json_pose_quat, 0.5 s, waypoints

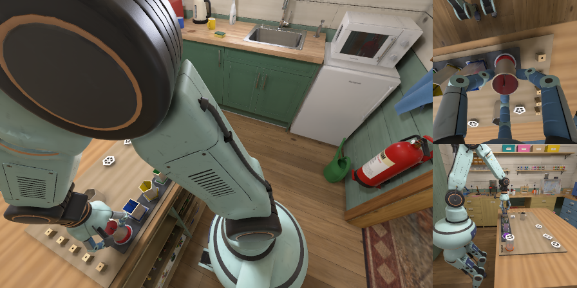R 342 167 112, 0 0 -100, 65 76 0, 43, tips 0 -29 147, 26 15 146, -25 15 147. Base. Camera 2 141 669, 24 -57 -78, -92 -39 0
{"arm": {"position": [0.342, 0.167, 0.112], "rotation": [0.000, -0.347, -0.938, -0.001], "gripper": 0.043, "thumb": [0.000, -0.029, 0.147], "index": [0.026, 0.015, 0.146], "middle": [-0.025, 0.015, 0.147]}, "base": [0.000, 0.000, 0.000]}

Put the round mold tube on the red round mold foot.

{"arm": {"position": [0.343, 0.168, 0.099], "gripper": 0.029, "thumb": [0.000, -0.020, 0.144], "index": [0.016, 0.009, 0.143], "middle": [-0.015, 0.009, 0.143]}}
